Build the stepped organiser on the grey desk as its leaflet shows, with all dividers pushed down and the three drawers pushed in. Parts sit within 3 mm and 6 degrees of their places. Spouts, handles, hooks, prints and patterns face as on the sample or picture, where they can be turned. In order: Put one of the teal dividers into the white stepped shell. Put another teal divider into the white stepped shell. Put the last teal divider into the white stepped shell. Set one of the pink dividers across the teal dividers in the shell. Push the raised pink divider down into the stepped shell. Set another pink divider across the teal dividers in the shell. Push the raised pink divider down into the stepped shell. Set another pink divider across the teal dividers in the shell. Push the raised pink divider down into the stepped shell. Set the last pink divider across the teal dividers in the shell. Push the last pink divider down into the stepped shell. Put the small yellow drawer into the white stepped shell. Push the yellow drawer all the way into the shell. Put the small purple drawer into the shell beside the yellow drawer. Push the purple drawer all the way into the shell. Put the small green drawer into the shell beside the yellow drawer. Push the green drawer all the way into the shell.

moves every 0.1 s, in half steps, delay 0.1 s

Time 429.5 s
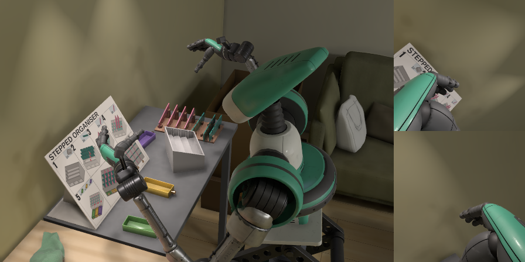C534 R499692664424565510477459588096t515488623i521606624m504606625r487607622l472604602e585745646 L447694538525483595595488473096t515512623i521394624m504394625r487393622l472396602e509765461

hold
R502494499 L502494499
R502484499e488496497 L502484499e501482493
R504472498e481486493 L504470498e506466488
R504458498501500502500e481474489 L504456498501500502500e509448487
R504450498e486462493 L504450498e508444489
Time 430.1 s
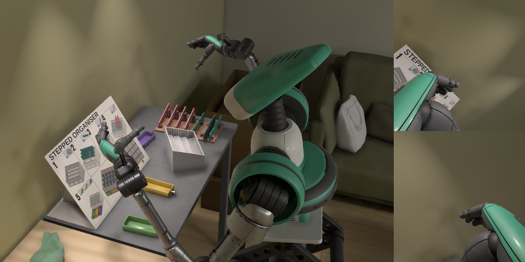C534 R499687664424564510477459588096t515488623i521606624m504606625r487607622l472604602e582742645 L447689537525483595595488473096t515512623i521394624m504394625r487393622l472396602e509759459

R502442499e482452500 L503442501e502438490
R500448500e486454498 L501448502e503442492
R498454501e491458495 L498454501e506446495
R498458501e496460491 L499458498e509448496
R499456498e496460491 L500456500e509448496
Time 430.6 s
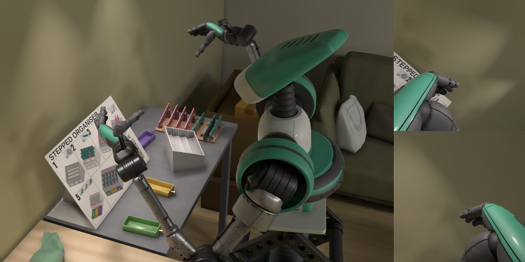C534 R500675664424564511477458588096t515488623i521606624m504606625r487607622l472604602e579733645 L447677537525482595595488473096t515512623i521394624m504394625r487393622l472396602e510748458

R501454497e494460492 L500456500e507448497
R500454500e493458495 L500456500e505448497
R498456501e493458495 L499456498e505450497
R498458501e492460493 L498456501e505450497
R499458498e492460493 L498458501e505450497
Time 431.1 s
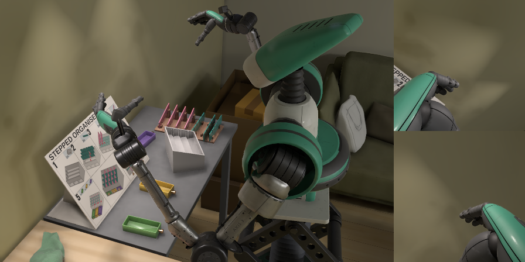C534 R499664664424564511477458588096t515488623i521606624m504606625r487607622l472604602e577723643 L447665537525482595595488473096t515512623i521394624m504394625r487393622l472396602e512735457

R500458500e494462492 L500460500e505452497
R500460500e493464490 L500462500e507454497
R498460501e490462489 L500460500e505452497
R497458499e486462489 L498458501e505450497
R497460499499500498500e485464487 L498460501e505450497
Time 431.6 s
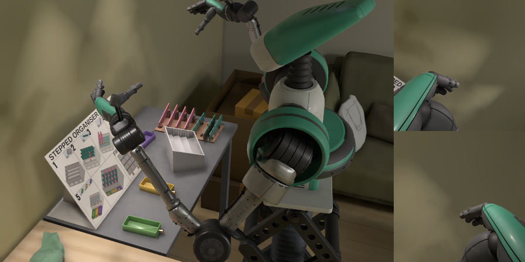C534 R499652664424564510477458588096t515488623i521606624m504606625r487607622l472604602e575711641 L447654537525483595595488473096t515512623i521394624m504394625r487393622l472396602e513720456

R498466501e489470481 L497468499e509454496
R498478501e488482479 L499478498499500498500e511464495
Re488496484 L500490500e505482496
R499500498
L498502501
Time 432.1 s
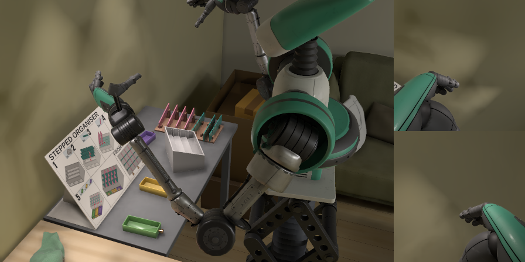C534 R499648664424565510477459588096t515488623i521606624m504606625r487607622l472604602e572707637 L447650537525483595595487473096t515512623i521394624m504394625r487393622l472396602e515713455

hold
hold
hold
hold
Ri501500500r500492501l500499501
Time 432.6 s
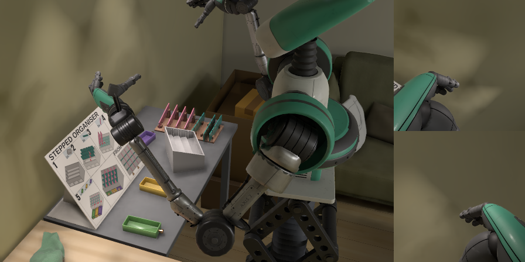C534 R499648664424565510477459588096t515488623i521606624m504606625r487607622l472604602e572707637 L447650538525483595595487473096t515512623i521394624m504394625r487393622l472396602e515713455

Ri502500500m501500500r500462496l502480507
Rm502500500r502437471l505448499
Ri502500500m502500500r502445450l507437472
Rr502471450l505456452
Rr501494474l502485459
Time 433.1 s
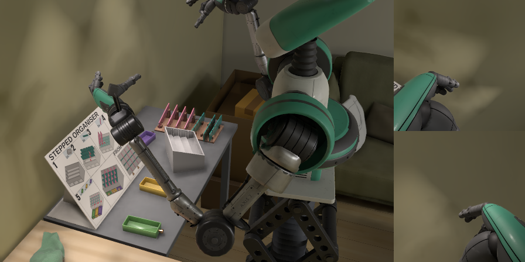C534 R499648664424565510477459588096t515488623i524605624m506606625r489540577l479539580e572707637 L447650538525483595595487473096t515512623i521394624m504394625r487393622l472396602e515713455

Rl500500480
Rr501500498
R495496503502498499500t500505501i500492501m500494500r500500496l501500498
R483494506503496496500t500511501i500486501m500489500
R477510511507490492500t500511501i500486501m500488500
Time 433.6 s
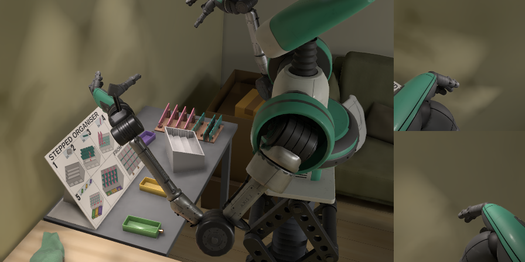C534 R498647665425565510475458588092t515493624i524598626m506601625r490540567l479539560e571706638 L447650538525483595595487473096t515512623i521394624m504394625r487393622l472396602e515713455

R477544517513484485500t500513500i500489500m500488500
R490578520517480481500t500512500i500489500m500488500
R504598518519478480500t500513500i500489500m500488500
R519604516522476481500t500513500i500489500m500488500
R526604512523476483500t500512500i500488500m500488500
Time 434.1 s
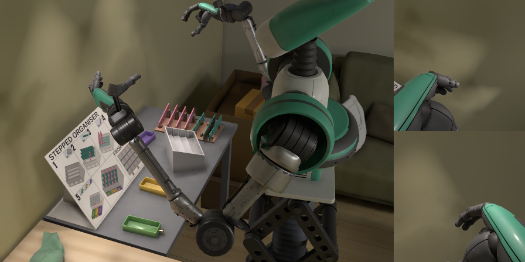C534 R496666669434575508454452575054t515512624i524580626m506582625r490540566l479539560e581714630 L447650538525483595595487473096t515512623i521394624m504394625r487393622l472396602e515713455

R529604510523476483500t500510500i500488500m500488500
R529604510524476482500t500509500i500487500m500488500
R529604510525476483500t500509500i500494500m500488500
R531602510526476485500t500510500i500494500m500495500
R533602509526476485500t500508500i500496500m500495500
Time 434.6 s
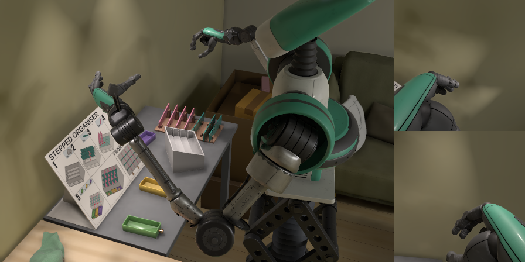C534 R503690672443581511435447555026t515525624i524565626m506566626r490540566l479539560e595721618 L447650538525483595595487473096t515512623i521394624m504394625r487393622l472396602e515713455

R535602508526476485500t500504500m500497500
R535604508523478489500t500502499i500497499m500497499
R535606508521482492500t501513496i499493497m500492497r500501498l500500498
R537606507513488494500t500501500i500501500m500499500r500501500l500501500
R537606507507494497500i500502501l500500501
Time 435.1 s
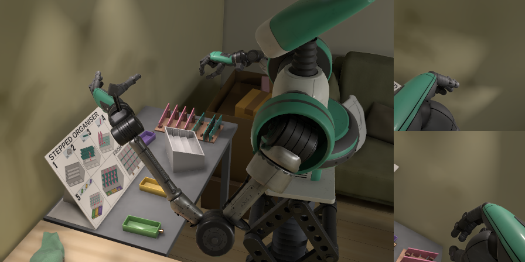C534 R512719674449584518422446530006t516537622i523558624m506558624r490540565l479539559e612721604 L447650538525483595595487473096t515512623i521394624m504394625r487393622l472396602e515713455

R537606507r500500501l500500501
R536606505e524496466
R536606505e526490481
R534606506e528486493
R532604507e516490497
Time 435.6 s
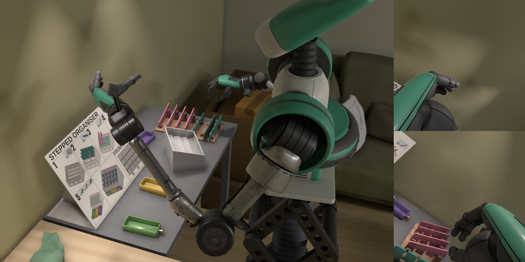C534 R520743676449584519421445528015t515532624i524562626m506561625r490540566l478539560e617720598 L447650537525483595595487473096t515512623i521394624m504394625r487393622l472396602e515713455

R529598506e501500493
R521580501e497502499
R509556500e497500504
R503530501e498500505
R500512500e498500501
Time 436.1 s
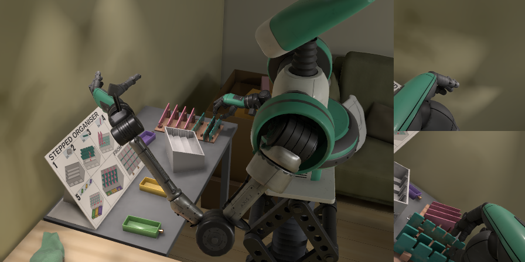C534 R525763677448584519421445528015t515532624i524562626m506561625r490540566l478539560e618719597 L447649538525483595595487473096t515512623i521394624m504394625r487393622l472396602e515713455

Re500502500
hold
hold
R498508501
R495520503
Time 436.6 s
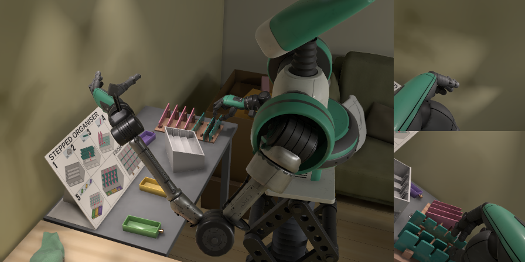C534 R525764677449584519421445528015t515532624i524562626m506561625r490540566l478539560e618719597 L447650538525483595595487473096t515512623i521394624m504394625r487393622l472396602e515713455

R492532502
R492536502500498500500
R494536501
R496534500e485506505
R497530499e495500507
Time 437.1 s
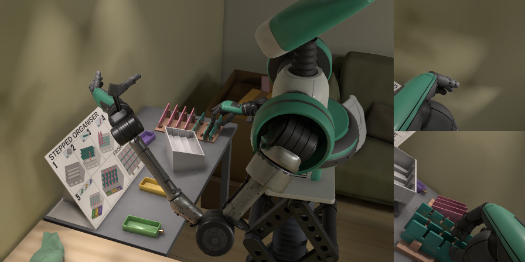C534 R523772677448583518421445527015t515532624i524562626m506561625r490540566l478539560e613722597 L447650538525483595595487473096t515512623i521394624m504394625r487393622l472396602e515713455

R500524500e497498508
Re498500505
R500504500
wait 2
Rt500503500i500496500m500497500
Rt500505500i500494500m500495500
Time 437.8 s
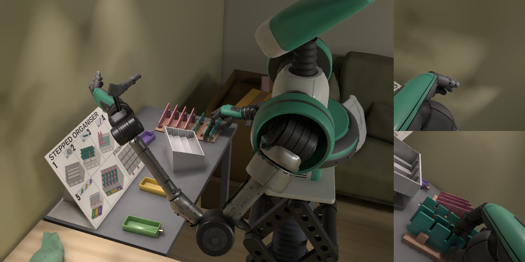C534 R523776677448584519421445527015t515532624i524562626m506561625r490540566l478539560e612722599 L447650538525483595595487473096t515512623i521394624m504394625r487393622l472396602e515713455

Ri500494500
Rt500505500i500493500m500495500
Rt500504500i500493500m500495500
Rt500499500i500496499m500495500
Rt500504499i499496498m500499499
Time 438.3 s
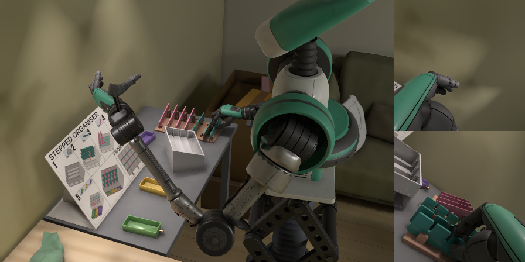C534 R523776677448584519421445528003t515536625i524555627m506555626r490540566l478539560e612722599 L447650538525483595595487473096t515512623i521394624m504394625r487393622l472396602e515713455

Rt501513496i498494498m500498498r500500498l501500498
Rt502520493i498492497m500495496r500500497
R500500500t502521492i498491496m500493496l501500497
R500498500i497489495m499492496r500500497
R504486498i497490496m499493497r500500497l501500497
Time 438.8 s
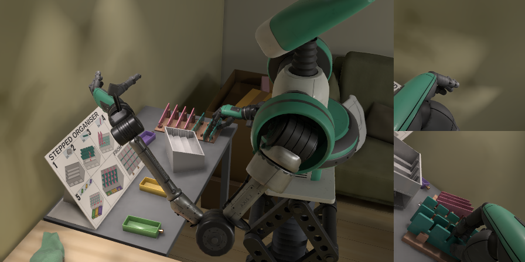C534 R523776677448584518421445528000t515538624i524552626m507553624r490540564l479539557e613722599 L447650538525483595595487473096t515512623i521394624m504394625r487393622l472396602e515713455

R509472496
R509458487498494496500r500500497l500500498
R500450473498488492500l500500498
R480446454497480484500
R461450437495474480500r500501497l500501498
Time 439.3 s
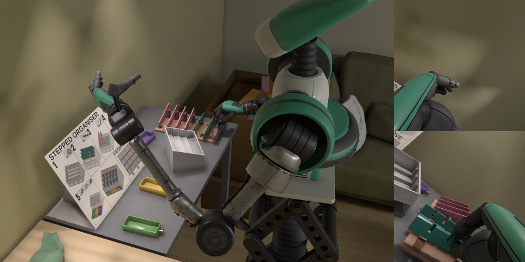C534 R524767673451586515418449524000t515538624i524551625m506553625r490540560l479539554e622716602 L447650538525483595595487473096t515512623i521394624m504394625r487393622l472396602e515713455

R447454426493472477500
R441460424493470477500
R439462423495470476500
R438464421498470477500r500501499l500501499
R437466419500470476500
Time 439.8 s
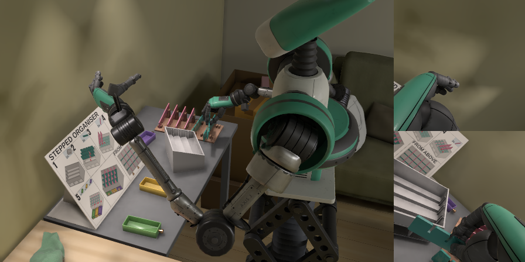C534 R511758654468595501405468503000t515538624i524551625m506553625r490541557l479540552e623707619 L447650538525483595595487473096t515512623i521394624m504394625r487393622l472396602e515713455

R437470419500470476500
R439476423500472476500r499501499
R444484429501474479500
R461500452502480486500e448492540
R481512474501488493500e470496521
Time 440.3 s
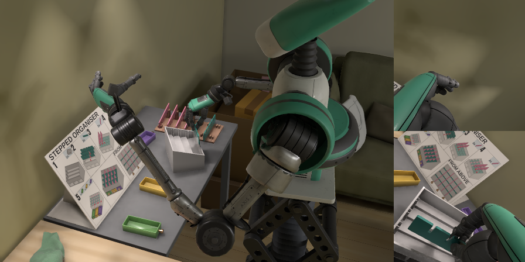C534 R498752636487599498403486482000t515538624i524551625m506553625r490542556l478541551e611705631 L447650538525483595595487473096t515512623i521394624m504394625r487393622l472396602e515713455

R496512491
hold
R500500500
hold
hold
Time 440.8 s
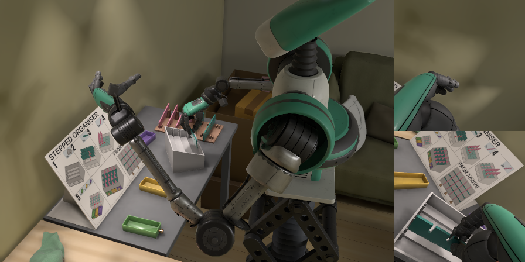C534 R496754633490599497403490477000t515538624i524551625m506553625r490542556l478541551e607705634 L447650538525483595595487473096t515512623i521394624m504394625r487393622l472396602e515713455

R500500500
R502502499499502503500t503520492i498492497r500501500
R502506499500502504500
R504508498499502507500
R504510500499502507500
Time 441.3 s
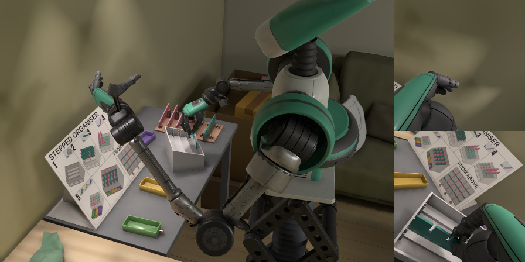C534 R496755633488599497403488477000t515538624i524552626m506553625r490543556l478541551e608705632 L447650538525483595595487473096t515512623i521394624m504394625r487393622l472396602e515713455

R504512500498504510500
R504512498498504510500
R504510498498504510500
R502510499
R502510499
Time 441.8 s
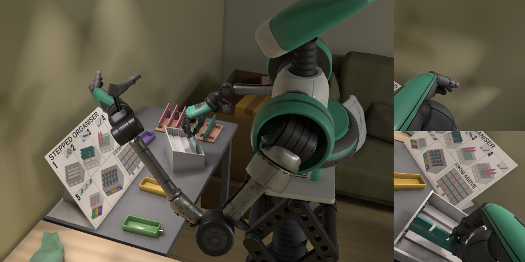C534 R496758633481598496404480480000t515538624i524552626m506553625r490543556l478541551e611707629 L447650538525483595595487473096t515512623i521394624m504394625r487393622l472396602e515713455

R502512499501500502500
R500512500
R500512500
R500512500
R500514500
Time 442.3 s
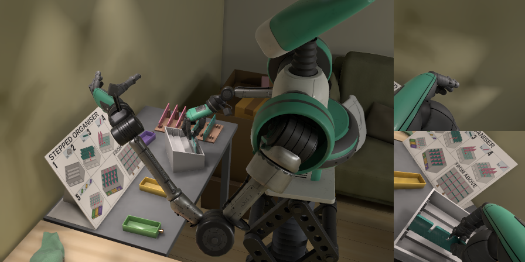C534 R497760633479598496404479481000t515538624i524552626m506553625r490543556l478541551e612708628 L447650537525483595595487473096t515512623i521394624m504394625r487393622l472396602e515713455

R500516500
R502516499
R500514500
R500514500
R500514500
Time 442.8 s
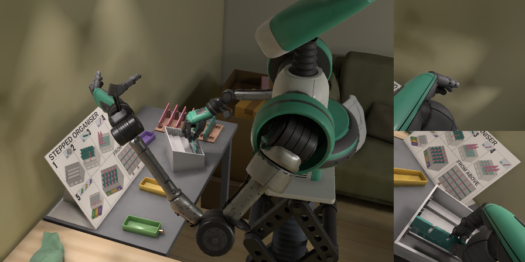C534 R497763633479598496404479481000t515538624i524552626m506553625r490543556l478541551e611708628 L447650537525483595595487473096t515512623i521394624m504394625r487393622l472396602e515713455

R500514500
R500514500
R502514499
R502516499
R500516500
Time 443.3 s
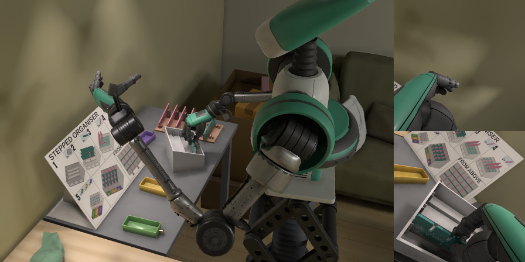C534 R497766633479598496404479481000t515538624i524552626m506553625r490543556l478541551e611709627 L447650537525483595595487473096t515512623i521394624m504394625r487393622l472396602e515713455

R499516498
R502514499
R502514499
R500516500
R500516500
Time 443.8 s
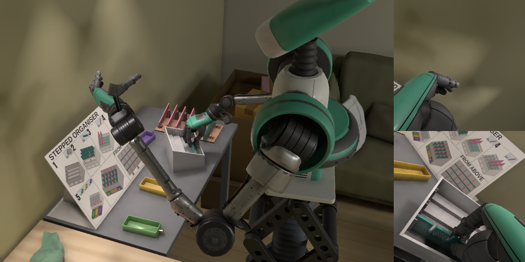C534 R497769633479598496404479481000t515539624i524552626m506553625r490543556l478541551e610710627 L447650537525483595595487473096t515512623i521394624m504394625r487393622l472396602e515713455

R500500500500500500500
hold
Rt504519493i497490496
hold
hold
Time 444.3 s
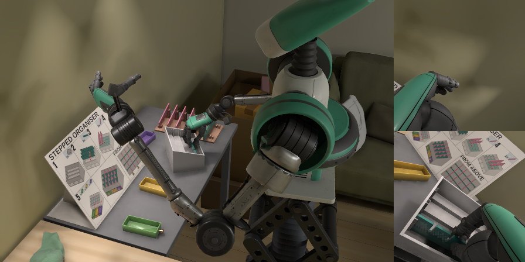C534 R497769633479598496404478481000t515539624i524552626m506554625r490543556l478541551e610710627 L447650538525483595595487473096t515512623i521394624m504394625r487393622l472396602e515713455

hold
R500502500t504517494i498491497m500493497
R503502501499500498500t502508498i499496499m500497499
Rt500499500i500501500m499500500
R504502500m499501500
Rt500498500i500502500m500502500
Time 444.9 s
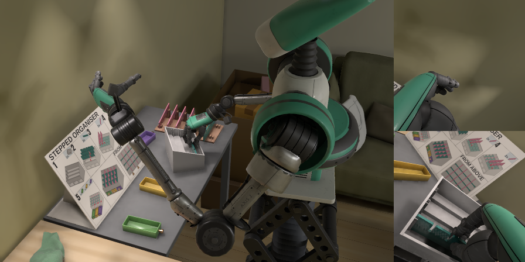C534 R497769633479598496404479481000t515539624i524553626m506554626r490543556l478541551e610709627 L447650537525483595595487473096t515512623i521394624m504394625r487393622l472396602e515713455

R503498501t500498500i500502500m500502500
R503486501t500496500i500503499m500503499
R502470504t500495500i499509499m500506499r500499502l500499501
R508460521496506500500i500510499r500498506l501498505
R515460541489514496500i500505500m501503500r500499504l500499504
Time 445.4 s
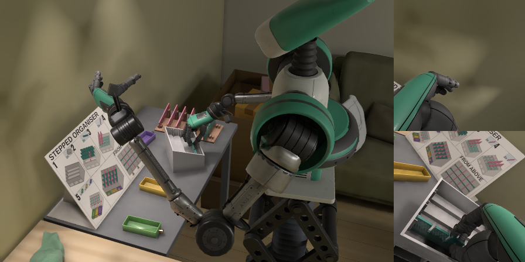C534 R498766633479598496404479481011t515534624i524560625m506560625r490542557l478541552e612708628 L447650538525483595595487473096t515512623i521394624m504394625r487393622l472396602e515713455

R527472571483522493500r500499503l500499503
R534486595479528492500i500498500r500500502l500500502
R540500607477530493500i500498500
R541506609475532494500r500500502l501500502
R541510609476532496500r500500502
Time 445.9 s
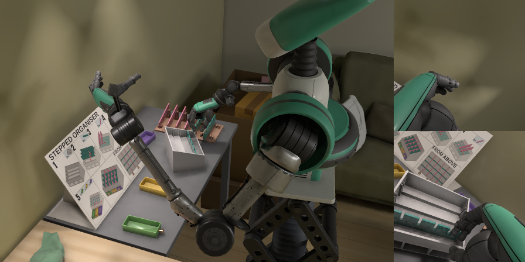C534 R504761651482597485402482502015t515532624i524563625m507562625r490541562l478539556e614705629 L447650538525483595595487473096t515512623i521394624m504394625r487393622l472396602e515713455

R540512607476530496500r500500502l501500502
R541520600477528498500r500500502
R535526587479526499500l500500502
R524532555487518500500
R510530526495508498500r500499501
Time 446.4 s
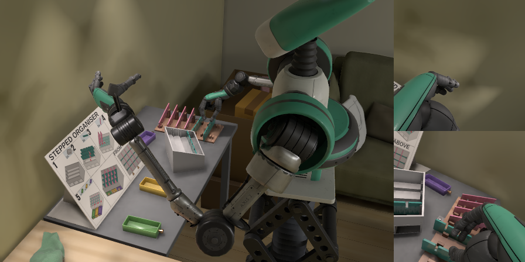C534 R515766677478592469406488532015t515532624i524562626m507562625r490541565l479539559e609706631 L447650538525483595595487473096t515512623i521394624m504394625r487393622l472396602e515713455

R503520505499502498500
hold
hold
hold
hold
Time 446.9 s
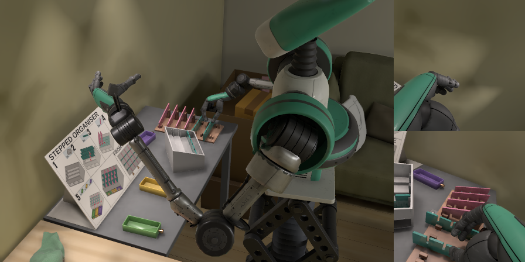C534 R516769679477592468407489534015t515532624i524562626m507562625r490540566l478539560e607707631 L447650537525483595595487473096t515512623i521394624m504394625r487393622l472396602e515713455

R502508499
R502516499502500499500
R501522497
R499522498
R500522500
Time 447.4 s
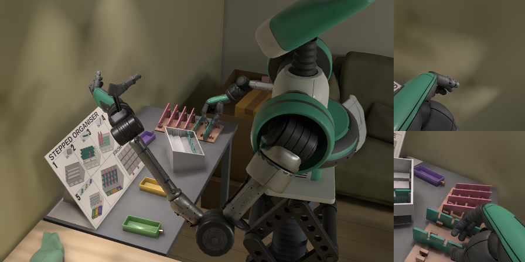C534 R516772679478592469406489534015t515532624i524562626m507562625r490540566l478539560e607708631 L447650538525483595595487473096t515512623i521394624m504394625r487393622l472396602e515713455

R500520500
R500512500
hold
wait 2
Rt500504500i500494500m500496500
hold
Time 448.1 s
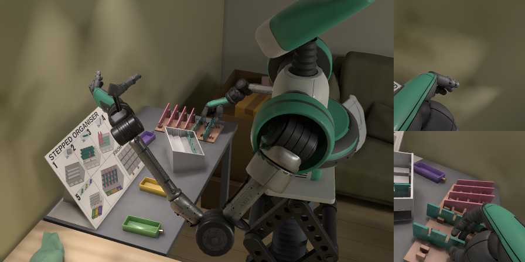C534 R516775679478592469407489534015t515532624i524562626m507562625r490540566l478539560e605710630 L447650538525483595595487473096t515512623i521394624m504394625r487393622l472396602e515713455

Rt500504500i500494500m500495500
Rt500504500i500494499m500495500
Rt500504500i500494500m500495500
Rt500504500m500495500
Rt500501500i499499500m500497500
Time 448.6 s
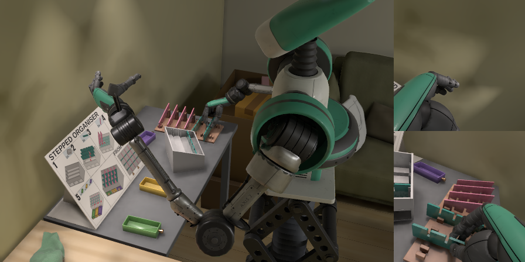C534 R516775679478592469407489534001t515537625i525553626m507554625r490540566l478539560e605710630 L447650538525483595595487473096t515512623i521394624m504394625r487393622l472396602e515713455

Rt501508498i498496498m499498499r500500499l501500499
Rt501515495i498493497m499495497r500500497l501500497
Rt502520492i498491496m499493496
R500494500t502518492m499493496r500500497
R500480500t502519493i497489496m499491496r500500497l501500498
